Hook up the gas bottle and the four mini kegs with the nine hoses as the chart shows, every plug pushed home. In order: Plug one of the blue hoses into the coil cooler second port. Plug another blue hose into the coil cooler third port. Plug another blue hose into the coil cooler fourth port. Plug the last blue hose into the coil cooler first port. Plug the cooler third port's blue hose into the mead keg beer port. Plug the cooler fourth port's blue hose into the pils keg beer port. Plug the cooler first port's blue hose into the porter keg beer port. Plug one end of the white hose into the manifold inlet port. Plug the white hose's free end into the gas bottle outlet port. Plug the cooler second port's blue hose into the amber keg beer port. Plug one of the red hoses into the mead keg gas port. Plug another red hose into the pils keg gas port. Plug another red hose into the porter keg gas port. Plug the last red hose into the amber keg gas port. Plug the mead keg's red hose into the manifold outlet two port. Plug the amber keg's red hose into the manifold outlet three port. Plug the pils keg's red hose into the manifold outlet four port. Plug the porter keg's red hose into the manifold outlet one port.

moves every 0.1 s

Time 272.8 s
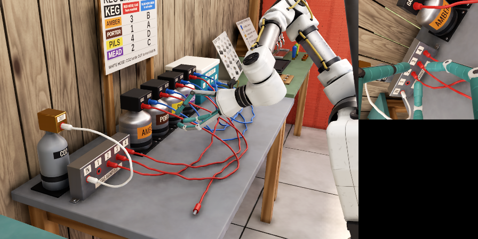C522 R501603513421547539542588479031t500478699i519511699m481511699e587525557

B495492517
B491484534
B487476549
B485471559
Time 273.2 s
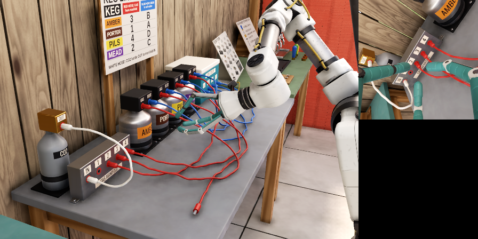C522 R501603504418547532544588483031t500478699i519511699m481511699e584525556

B484469563
B484470561
B486474554
B489480543
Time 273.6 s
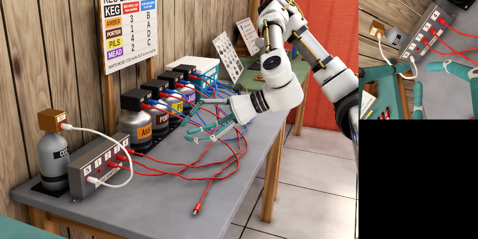C522 R505603489413547516546588491031t500478699i519511699m481511699e577525554

B493488526
B498496510
hold
hold
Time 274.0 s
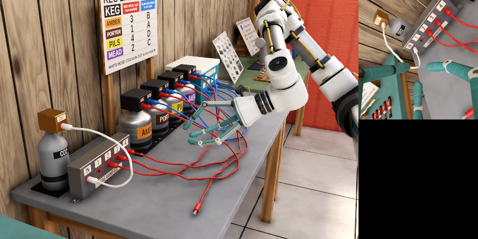C522 R506603484412547512546588494031t500478699i519511699m481511699e574525552

hold
hold
hold
hold
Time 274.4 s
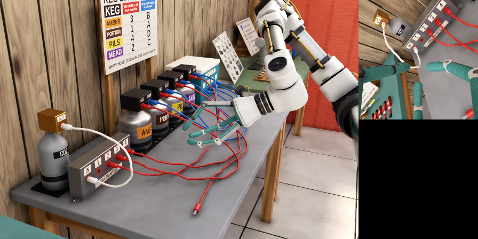C522 R506603484412547512546588494031t500478699i519511699m481511699e574525553

hold
hold
hold
R503503500500497499500
R505507501500493498500
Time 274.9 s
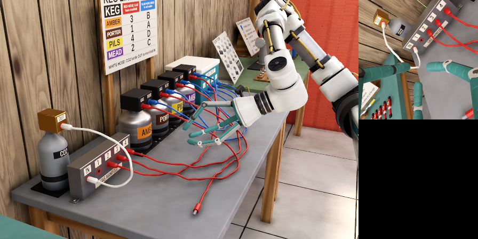C522 R506603484412547511547588494031t500478699i519511699m481511699e575526554

R508513503500487496500
R511517504500483494500
R512520504500479494500e518525553
R513523504500478493500e522527555
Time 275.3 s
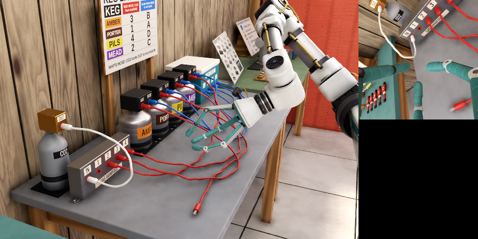C522 R509609485415552497552585502031t500478699i519511699m481511699e578531566

R513524503501477493500e524529554
R513524503502476493500e526531551
R513524503502476493500e527531546
R512525502502476493500
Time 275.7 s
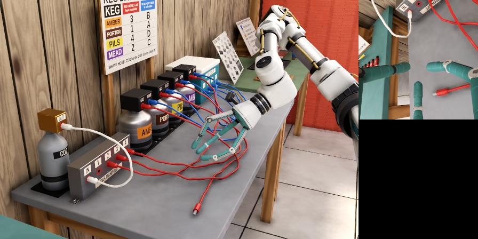C522 R514618485423559476556581518031t500478699i519511699m481511699e586539582

R511525502503476493500
R510524501503477493500
R510524501504477493500
R510524500504477494500e514519520
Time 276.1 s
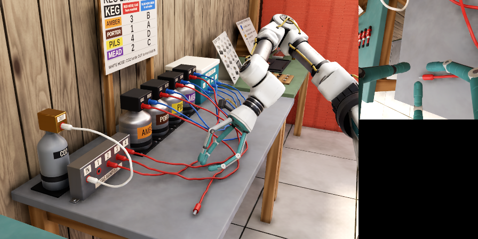C522 R518627485437566460555575536031t500478699i519511699m481511699e592547592

R509525500504476494500e509519515
R507524499504477495500
R505521499504479496500
R504519498504482497500
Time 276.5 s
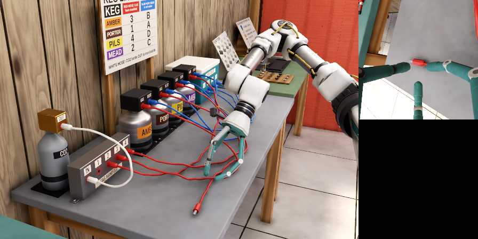C522 R522635485453572449549570553031t500478699i519511699m481511699e594553596

R504517497503486498500
R503515496502490499500
R502510496
R501505497501497500500
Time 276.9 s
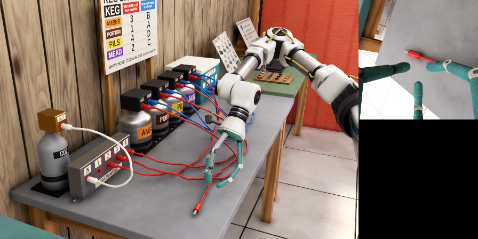C522 R523641484461574445543567561031t500478699i519511699m481511699e591559598

hold
hold
hold
hold
R490507490
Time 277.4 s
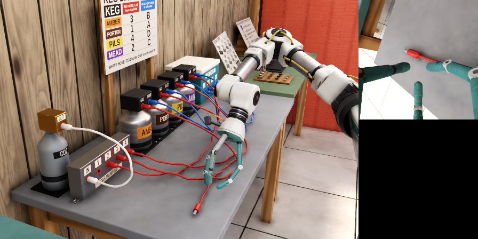C522 R523641484462574445542567561031t500478699i519511699m481511699e591560597

R480515482500499500500e473503485
R474522478
R476524479
R485522485
